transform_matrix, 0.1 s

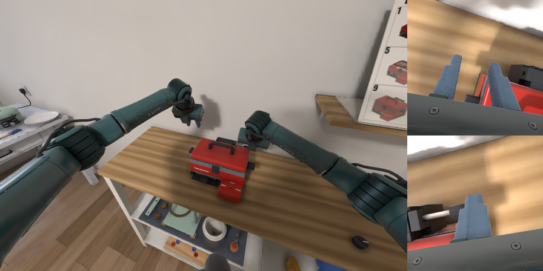R 631 -160 101, 48 -15 -86, -30 -95 -1, 0. L 684 92 176, 49 -12 -87, -21 -98 2, 36. Base. Head 4 36. Camera 117 6 522, 81 6 -58, 7 -100 0
right matrix: 0.821 -0.303 0.484 0.631 -0.265 -0.953 -0.147 -0.160 0.506 -0.008 -0.862 0.101; gripper: 0.000
left matrix: 0.848 -0.212 0.486 0.684 -0.176 -0.977 -0.120 0.092 0.500 0.016 -0.866 0.176; gripper: 0.036
base: 0.000 0.000 0.000
head: 0.073 0.621

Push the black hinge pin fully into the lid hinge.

right matrix: 0.821 -0.303 0.484 0.634 -0.265 -0.953 -0.147 -0.155 0.506 -0.008 -0.862 0.101
head: 0.073 0.624
